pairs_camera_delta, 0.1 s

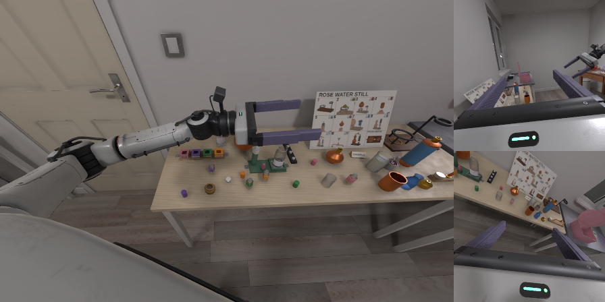R 573 201 203, 27 -18 95, 91 -27 -31, 128. L 187 -82 370, 99 -6 -12, -5 68 -73, 128. Base. Head 20 46. Camera 1341, 0 -70 -72

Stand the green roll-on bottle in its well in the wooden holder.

R: position x=+0 y=+0 z=+0 | L: position x=-6 y=+3 z=+36 rotation rx=-3.5 ry=-8.5 rz=-7.1 | base forward=+0 left=+0 turn_left=+0.0
